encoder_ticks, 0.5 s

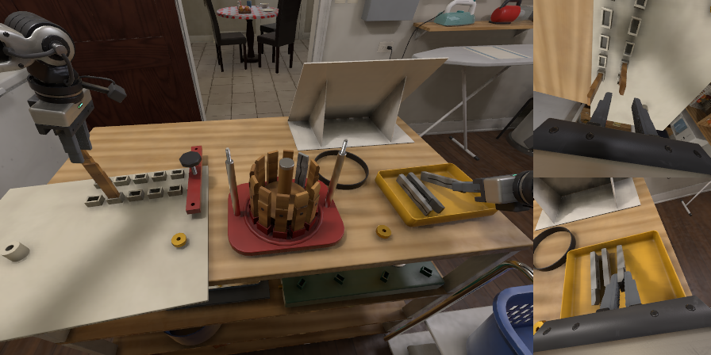R joints 76 79 -96 93 -95 25 1, 533 -422 76, 69 18 -70, 25 -97 0, 10. L joints 118 59 -123 86 -87 92 128, 461 434 175, -7 24 -97, -96 -28 0, 36. Torso joints 476. Base. Head 5 44. Camera 121 8 463, 71 7 -70, 10 -100 0
2915,2948,954,3109,972,2334,2059,10,3390,2723,646,3023,1058,3091,3507,36,476,0,0,2048,2110,2550

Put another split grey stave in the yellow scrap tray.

2846,2944,927,3095,961,2248,2053,22,3390,2723,646,3022,1058,3091,3507,36,476,0,0,2048,2112,2550
